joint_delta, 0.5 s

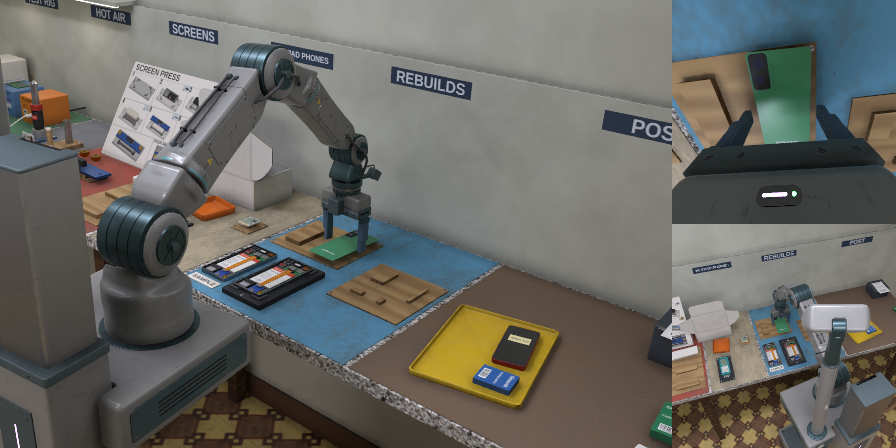R joints -1 51 -5 82 4 47 6, 660 -17 29, 0 -1 -100, -18 -98 1, 92. Torso joints 506. Base. Camera -716 -830 771, 78 48 -40, 53 -85 3

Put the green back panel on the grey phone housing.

R500504500498500499500479
